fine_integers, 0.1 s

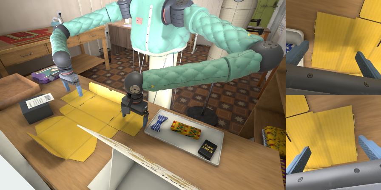R 733 -67 880, -1 5 -100, 15 -99 -5, 110. L 667 370 880, 0 -6 -100, 15 -99 6, 108. Base. Camera 1024 727 1390, -62 -52 -59, -65 76 0
73308,-6740,88013,-30843,-2351,52,11000,66662,37046,87969,30739,2280,3,10770,0,0,0

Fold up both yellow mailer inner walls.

73229,-6733,87818,-30843,-2352,55,11000,66559,36917,87827,30757,2277,49,10770,4,-3,-6
